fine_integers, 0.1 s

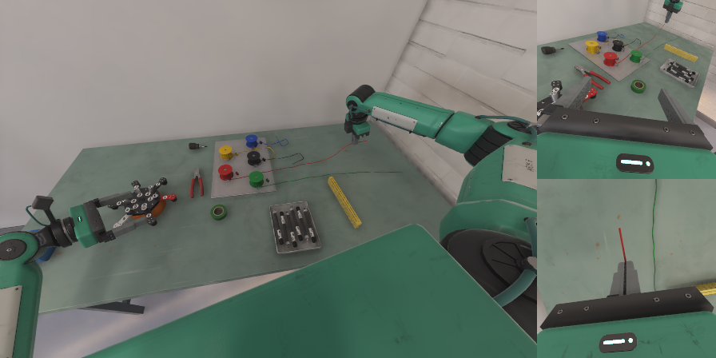R 592 -596 142, 0 -31 -95, -98 17 -5, 1. L 510 248 189, 39 -87 -30, -91 -41 1, 110. Base. Head -20 50. Camera 126 -27 641, 60 -22 -77, -34 -94 0
59192,-59621,14194,18673,-22408,3511,138,51042,24814,18908,17809,-11396,12960,11000,0,0,0,-3451,8742

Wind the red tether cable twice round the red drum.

60237,-55741,19718,20618,-20581,5275,0,51079,24810,18890,17814,-11400,12960,11000,2,-2,-1,-3430,8746
